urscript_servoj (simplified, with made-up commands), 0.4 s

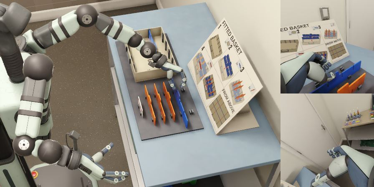R joints 164 -7 -106 137 -81 -7 62, 316 -454 365, 92 30 -26, 20 -92 -34, 81, tips 13 -10 103, 18 89 104, 3 90 105, -11 90 102. L joints 117 4 20 71 -19 -4 11, 668 -14 109, 0 -64 -77, -98 13 -12, 19, tips 13 -23 105, 17 -55 105, 3 -55 105, -11 -55 102. Torso joints 699. Base. Camera 226 -1112 1432, 16 63 -76, 96 -27 -2
right: servoj([2.8653, -0.1292, -1.8519, 2.3942, -1.4080, -0.1198, 1.0828])
right: rq_move(0)
right: set_thumb([0.013, -0.010, 0.103])
right: set_index([0.018, 0.089, 0.104])
right: set_middle([0.003, 0.090, 0.105])
right: set_ring([-0.011, 0.090, 0.102])
left: servoj([2.0428, 0.0705, 0.3432, 1.2334, -0.3319, -0.0746, 0.1884])
left: rq_move(195)
left: set_thumb([0.013, -0.023, 0.105])
left: set_index([0.017, -0.055, 0.105])
left: set_middle([0.003, -0.055, 0.105])
left: set_ring([-0.011, -0.055, 0.102])
set_torso([0.699])
set_base([0.000, 0.000, 0.0000])

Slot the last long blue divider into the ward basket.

left: servoj([2.0297, 0.0706, 0.3415, 1.2246, -0.3354, -0.0725, 0.1841])
left: rq_move(194)
left: set_thumb([0.013, -0.024, 0.105])
set_base([0.000, 0.000, -0.0002])
